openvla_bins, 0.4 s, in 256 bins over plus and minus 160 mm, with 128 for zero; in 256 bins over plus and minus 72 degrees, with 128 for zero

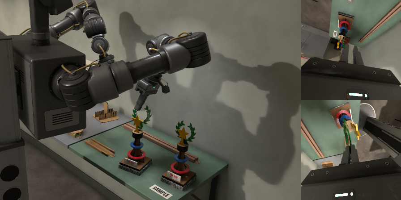R -50 30 1404, -42 86 29, -46 7 -88, 4. L -128 -40 1449, 40 91 10, 49 -30 82, 14. Base. Camera 817, 6 -93 -37

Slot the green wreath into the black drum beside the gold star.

128 129 128 129 127 128 0 128 128 128 128 128 128 32 128 128 128
